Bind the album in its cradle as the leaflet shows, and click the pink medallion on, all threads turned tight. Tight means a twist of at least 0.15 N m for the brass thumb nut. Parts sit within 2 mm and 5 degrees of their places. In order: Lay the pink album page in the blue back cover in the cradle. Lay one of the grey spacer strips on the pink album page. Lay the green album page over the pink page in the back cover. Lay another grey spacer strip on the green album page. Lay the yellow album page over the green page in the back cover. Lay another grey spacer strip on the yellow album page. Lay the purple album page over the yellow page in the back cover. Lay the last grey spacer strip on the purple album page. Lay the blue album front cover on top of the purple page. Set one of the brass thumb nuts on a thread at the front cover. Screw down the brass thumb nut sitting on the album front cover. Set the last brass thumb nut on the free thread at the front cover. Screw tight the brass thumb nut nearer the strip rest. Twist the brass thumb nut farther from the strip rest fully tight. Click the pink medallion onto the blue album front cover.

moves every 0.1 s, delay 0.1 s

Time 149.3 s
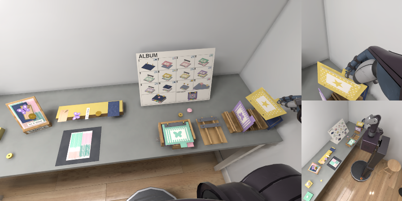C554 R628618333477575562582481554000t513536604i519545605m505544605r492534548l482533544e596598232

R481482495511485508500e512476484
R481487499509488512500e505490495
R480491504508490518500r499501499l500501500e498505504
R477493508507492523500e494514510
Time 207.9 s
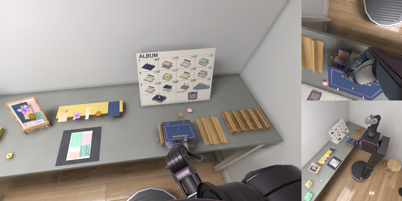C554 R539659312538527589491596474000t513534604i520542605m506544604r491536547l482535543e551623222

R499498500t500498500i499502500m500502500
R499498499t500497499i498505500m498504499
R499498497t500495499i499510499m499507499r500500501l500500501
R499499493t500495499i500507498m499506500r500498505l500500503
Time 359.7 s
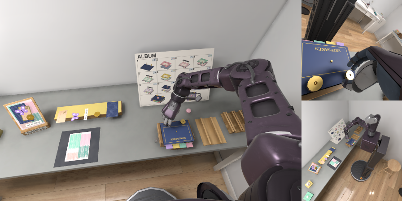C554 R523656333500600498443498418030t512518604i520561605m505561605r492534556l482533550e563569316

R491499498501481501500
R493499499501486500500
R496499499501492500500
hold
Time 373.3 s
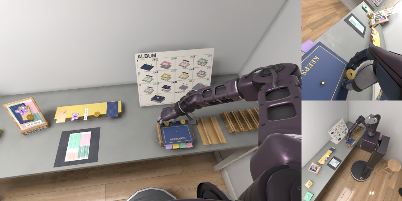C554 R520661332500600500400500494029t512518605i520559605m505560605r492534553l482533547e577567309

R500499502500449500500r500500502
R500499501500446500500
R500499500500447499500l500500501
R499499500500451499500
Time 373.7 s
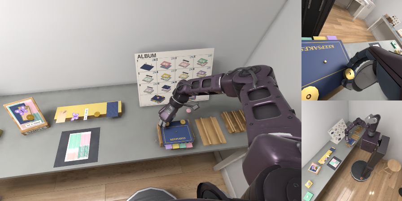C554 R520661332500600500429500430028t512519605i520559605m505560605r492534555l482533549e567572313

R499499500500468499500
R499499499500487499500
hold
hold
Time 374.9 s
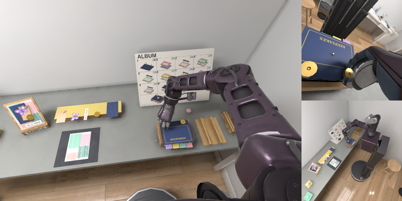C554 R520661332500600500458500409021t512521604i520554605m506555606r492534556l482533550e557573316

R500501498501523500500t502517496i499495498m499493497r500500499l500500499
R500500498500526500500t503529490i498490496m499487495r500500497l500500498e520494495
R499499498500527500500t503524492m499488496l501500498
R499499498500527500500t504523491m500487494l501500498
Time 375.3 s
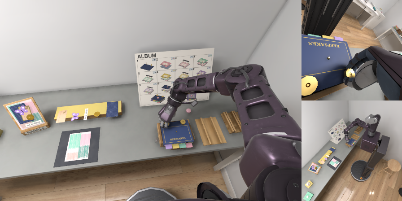C554 R520661332500600500429500430016t510525604i519552604m505555606r492534553l482533548e565572314

R498499498500527500500t506526489i499490496m499484493r500500498l501501498
R498499498500527500500t509530487i499489496m499482492r500500498l500500498
R498499499500526500500t511533484i498488495m498480490r500500498l500500498
R498499499501526500500t514535482m499479489r500500498l500500498
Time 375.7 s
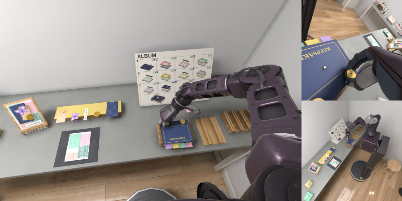C554 R520661332500600500410500457014t505525603i520549603m505556606r492534551l482533546e571570312

R498499498501527500500r500500498
R498499499500527500500t517533482m504481490r500500498l500500498
R498499499500521501500
R498499499500512500500
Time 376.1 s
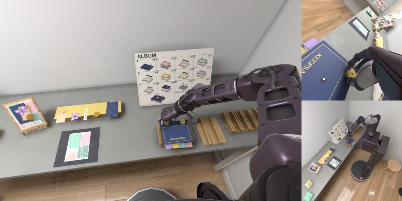C554 R520661332500600500400500493012t504527603i520549604m501554605r492534549l482533544e576568309

R498499499500504500500t518532483i497489495r500501499l500501499
Rt519531484
hold
Rt511517495i498495498m502490496
Rt500501500i501500500m500499500r500499500l500499500
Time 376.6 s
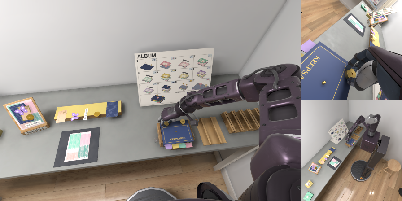C554 R520661331500600500400500499012t503527603i520549603m502555605r492534548l482534543e577567309

Rt500498500i500502500m499502500
Rt501496500i500505500m499504500
Rt505492500i501509501m500506500r500500502l500500501
Rt509493501i500511501m502505500r500500503l501499503
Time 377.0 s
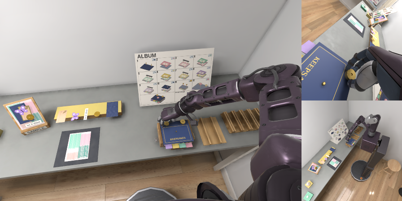C554 R520661331500600500400500499017t501524603i521550603m501557605r492533548l482533543e578567309

Rt510495502i499507502m503501500r500500506l501500505
Rt506499501i499503501r499501504
R500499499500488500500t503501501m502498500r499500503l500500503
R500499500501468500500r500500502
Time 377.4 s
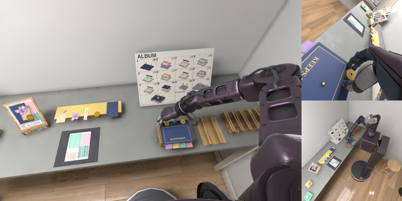C554 R520661332500600500400500499031t511517604i520560605m504561605r492533553l482533548e578567309

R500499500500453499500r500500502l500500502
R500499501500447499500
R500499501500446500500
R500500500500447500500
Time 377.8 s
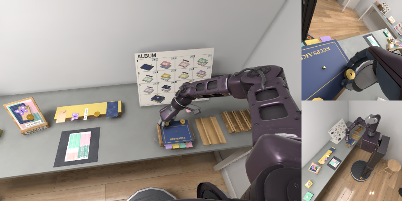C554 R520661332500600500417500444029t512519605i520560605m505560605r492534555l482533550e569571312

R500499500500458499500
R500499499500478499500
hold
R500500499
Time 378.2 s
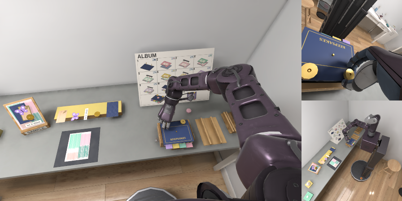C554 R521660332500600500460500408029t512519605i520560605m505560605r492534556l482533550e558573316

hold
hold
Rt501505500i500490500m500495500
R499499499500499499500
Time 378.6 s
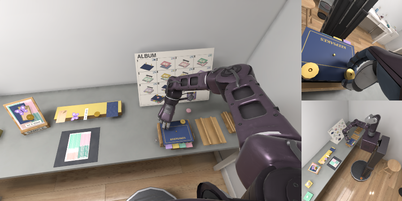C554 R520661332500600500460500408029t512519605i520560605m505560605r492534556l482533550e557573316

Rt500505500i499495500m500494500
R499499499500502500500i499497500m500499500
R499500499500511500500t501515496i498493498m500492497r500500499l500500499
R500501499500520500500t503529488i498485494m499485493r500500497l500500498
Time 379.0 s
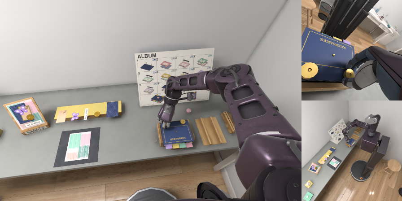C554 R520660332500600500458500409020t512522605i520553606m505557606r492534556l482533550e558573316

R499500499501525500500t506538479i497480490m499480489e519495495
R498500499501527500500t505533483i497483492m499481490l501500498
R498499499500527500500t502526488i498487495m500482492r500500498l501501498
R497499500500527501500t502528486i499487495m499480491r500500498
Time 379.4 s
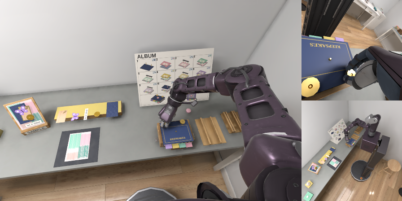C554 R520661332501600500433501426012t514528603i519548604m505556605r492534553l482533548e564572315

R496499500501527501500t505532483i498487494m499478489r500500498l500500498
R497499500501528500500t506533482i497489495r500500498l500500498
R496499501500527500500t507531484i498494497m500478489r500500498
R495499501500527500500t509529486i499498499m500481492r500500498l500500498
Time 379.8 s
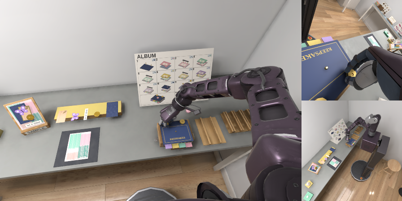C554 R520661332500600500410500457009t508527603i519542602m505557605r492534551l482534546e572571311

R496499503501527500500t503521490i500497499m501480491r500501498
R499501503501526500500t502515493i499496499m503487495l500501498
R500501503501517501500t500509497i499498500m500491497r500501498
Rt499505499i499500501m498493498
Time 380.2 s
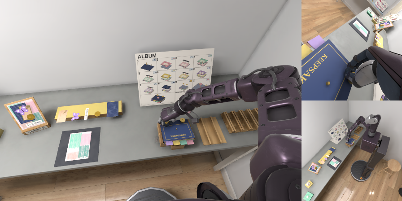C554 R520661331500600499400500493000t515536601i519541602m507551604r492534548l482534544e578568310

Rt500502500i500501502m499494499r500501499l500501499
Rt499494502i501505503m499498500
Rt499492502i501506502m500499499r500500502l500499502
Rm500499499r500499504l501498504
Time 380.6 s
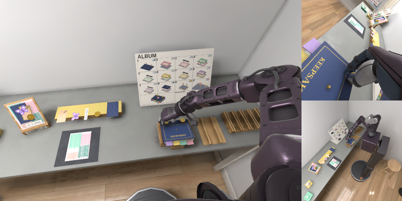C554 R519661331499600500400499498001t514534603i519541603m506552606r492535547l482535542e578568309

Rr500499505l501498505
Rt498499501i500501501m499496499r500499504
Rt498504499i500498500m499494498
Rt499509497i499496499m499491497r500500499l500501499
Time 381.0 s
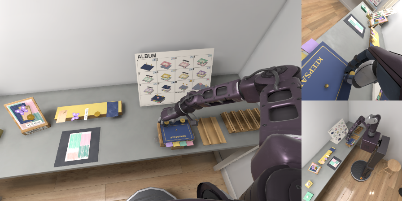C554 R519661331499600500400499498008t515530604i519546605m506554606r492534552l482533547e578568309

R500501501t499510496i499496498r500500498l500500498
R500501500500500499500t499506498i500498499m499493497
R500501499t498503499m499494498r500500498l500500498
R500501498t498502500i500501501r500500498
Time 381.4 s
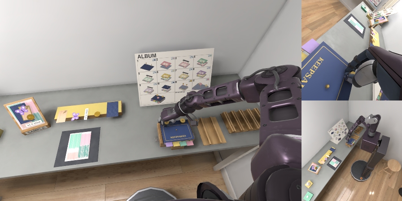C554 R519661331500600500400500498003t515533603i519543604m506553606r492534551l482533546e578567309

R500501498i500501500
R500500498t498502499r499501498l500501499
R500500498t498500499i500501500m500496498r499501499
R500500498t498499500i501502501m500496499r500501500l500501500
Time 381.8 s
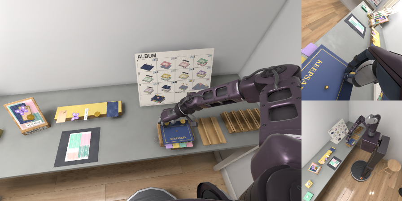C554 R519661330500600500400500499004t515531604i519544604m505553606r492534549l482534544e578567309

R499499497m500497499r500500502l500500501
R499499496t499503499i500499500m500495498
Rt499502500i500499500m500497499r500500501
R500500496t500501500m500497499
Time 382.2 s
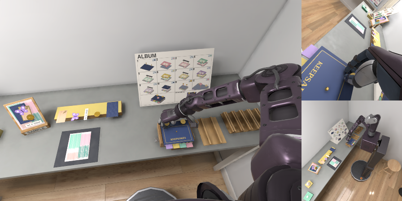C554 R519661329500600500400500499005t513530603i520545605m505551605r492535550l482534545e578567309

R499500496l501500501
R499498496r500500501
R499495498t500497501i500506501m500500501r500499503l500499503
R499493499m500501501
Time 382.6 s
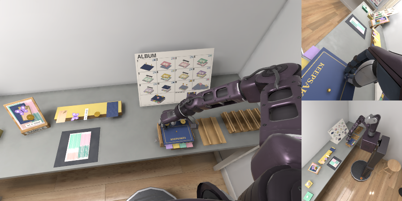C554 R519661328500600500400500498003t513532603i520544605m506549605r492535550l482534546e578566309

R499492499
R499491499t500489500i500511500m500510500r500500502l500500501
R499491499l501500501
R499491499r500500502l501500501
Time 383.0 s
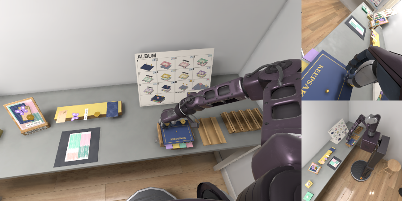C554 R519658328500600500400500498011t513528604i520552606m506551606r492534553l482533548e579563309

R499492499r500500502l500500501
R499494500l500500501
R499497499
hold
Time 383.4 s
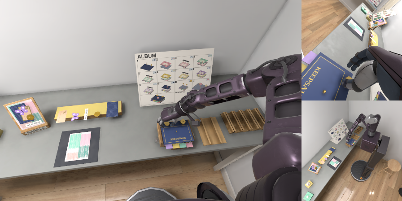C554 R519655328500600500400500498028t513519604i520559605m506559605r492534555l482533549e579561309

hold
R500492500500501500500t500495501i500506500m500506500
R502486502500502500500
R512490513499509501500t500495500
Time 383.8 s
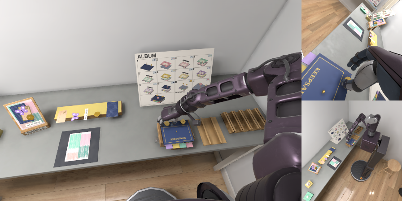C554 R519653328500600500400500499033t513517605i520562605m506562605r492534556l482533550e580560309

R523499525498516503500
R532508534498522504500
R536513538498525504500
R536517538498526502500
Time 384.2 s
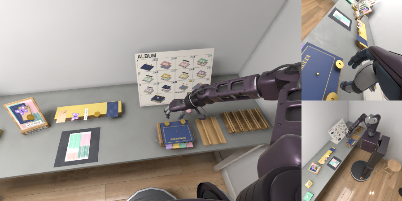C554 R529653339495600497403496523039t513513604i520565605m506565605r492534556l482533550e585562305

R535518536499527500500
R533519533501527498500
R532519530501527497500
R530521528501527496500
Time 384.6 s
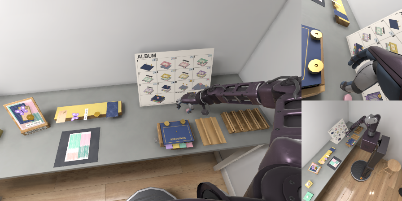C554 R545661354494600498419497558040t513513604i520565605m506565605r492534556l482533550e587569301

R527522525501525495500
R517521516501517496500
R507517507501509497500
R501510502
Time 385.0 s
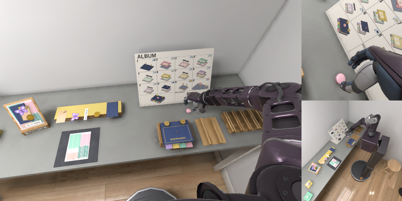C554 R555670362499600499440500580040t513513604i520565605m506565605r492534556l482533550e581577302

hold
hold
hold
R499505499
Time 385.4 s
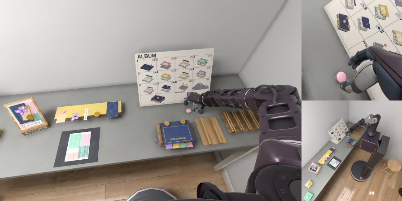C554 R555671363500600500440500580040t513513604i520565605m506565605r492534556l482533550e581578302

R499511500
R499515500
R498516499
R499513499
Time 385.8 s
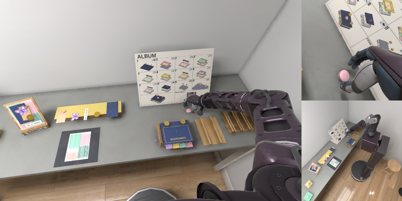C554 R555676363500600500440500580040t513513604i520565605m506565605r492534556l482533550e578583302

R499509499t500506500i500494500m500494500
R499505499t500512500i500488500m500488500
Rt500512500i500488500m500487500
Rt500502500i500499500m500498500
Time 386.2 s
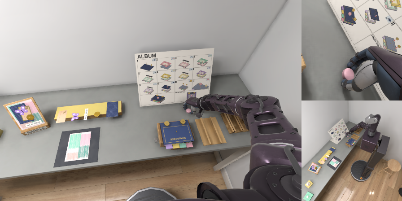C554 R555680363500600500440500580025t513520604i520558606m506558606r492534556l482533550e575588301

Rt500508498i500498499m499497498r500500499l500500499
Rt501517495i499495498m499493496r500500497l500500498
Rt502521493i499491497m499490496l501500498
Ri499491497m500490496l501500498
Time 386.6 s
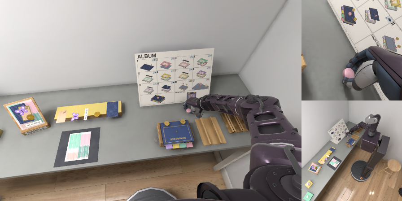C554 R555680363500600500440500580021t513523604i520556605m505557605r492534554l482533548e575588301

R499498499t501517495m500489497r500500498l501501498
R499491499t500513496i499493498m500491497r500500498
R500483498501500500500r500500498l500500498
R501474490505501501500i499494499r500500498l500500498
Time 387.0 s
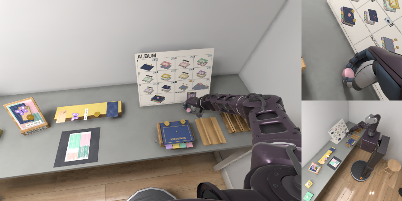C554 R555678363500600500440500580020t513523604i520555605m505557605r492534552l483534546e576586301

R502469480509503502500r500500498
R501465468513505503500t501515496m500491497r500500498l500500498
R499464460515504504500t501517495i499492498m500490496r500501498l500501498
R490464456512499503500t501519494i498491497m500489496
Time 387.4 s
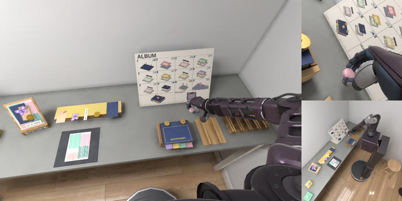C554 R555666354498599514445487582020t513523604i520555605m505557605r492534549l482534544e591577293

R480470456505493501500t501520493m500488495
R467480458497488498500t501521493i498490497m500487495r499501499
R460489462491484497500
R458495465488481496500
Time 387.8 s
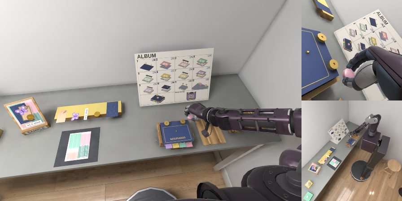C554 R546655337496598518436484575020t513523604i519554605m506556605r492535548l482535543e602570283

R459497467487481496500
R470500475490485496500e483487528
R480503483493490497500e486492521
R490503492496495498500t501519494i499492498m499490497r500501499
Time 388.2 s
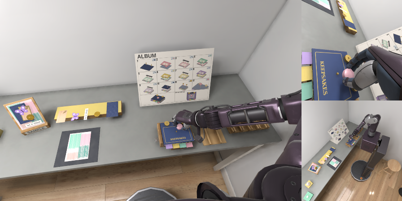C554 R532654324499600503420498560020t512523604i519554605m506556605r491535547l482535543e597565292

Rt501516495i500494498m499491497
hold
Ri499494498
R499500500t502518494i498493498m500489496
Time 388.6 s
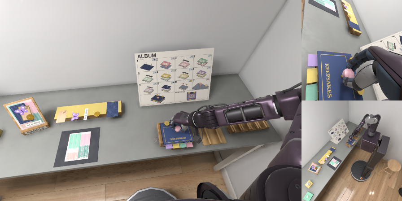C554 R531654323500600500418500558020t512523604i520554605m505557606r491536547l482535543e595564295

R498504499t502522493i498491497m500487495
R498509498t502522492
R498511498i499490497
R499510499
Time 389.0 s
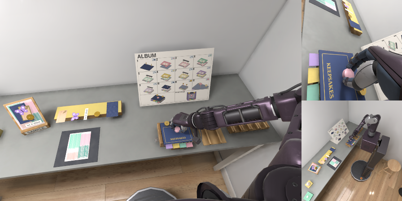C554 R531657323500600500418500558019t513523604i520554605m506556606r491536547l482535543e595565295

R499508499
R499507500
R499506500
R499505500
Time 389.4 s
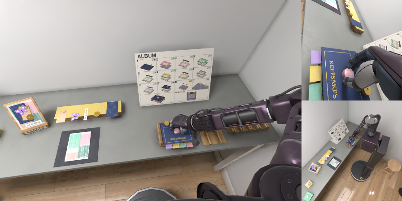C554 R530661323500600500418500558019t513523604i520554605m506556606r491536547l482535543e593569295

R500504500
R500505500500500500500t503525491i498489497m499486494
R500506500t503528489i498488496m499484493
Rt504531486i497486495m499483492
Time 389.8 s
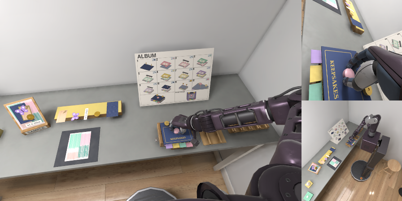C554 R530661323500600501418499558019t512523604i520553605m506556605r491536547l482535543e593570295

R500506500
hold
R500506500
hold
R500505500
R500503500
R500500500
R500498500
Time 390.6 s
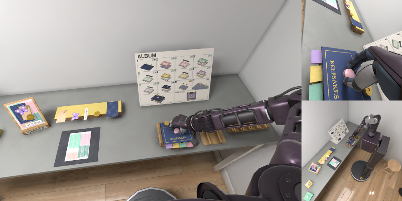C554 R530661323500600500418500557019t512523604i519553605m506556605r491536547l482535543e593569295

R500497500
R500497500t504528489i499488496m499485494
Rt503523492i499490497m499487495
Rt503526490i498489496m499485494
